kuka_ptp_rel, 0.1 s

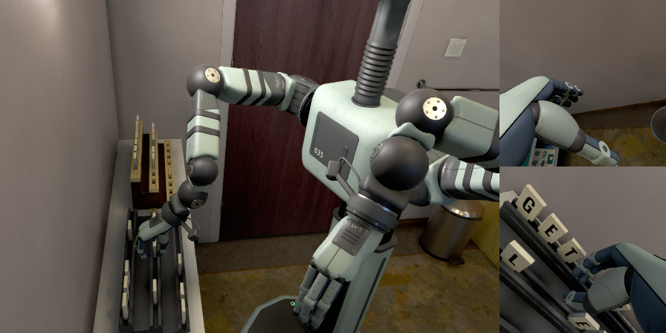R joints 106 8 48 93 60 22 15, 552 -107 122, 0 -1 -100, 94 -34 0, 20, tips 13 23 105, 20 55 105, 6 56 106, -8 34 55. L joints 164 54 46 111 80 -9 -27, 461 343 433, 0 0 -100, -96 -29 0, 81, tips 13 10 103, 18 -89 104, 3 -89 105, -11 -90 102. Torso joints 802. Base. Camera 767 573 862, -48 -68 -55, -85 52 10

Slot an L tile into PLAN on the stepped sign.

R: PTP_REL {A1 -1.29, A2 -3.39, A3 0.35, A4 -4.48, A5 0.31, A6 -1.56, A7 -0.35}
R: GRIP(19.7)
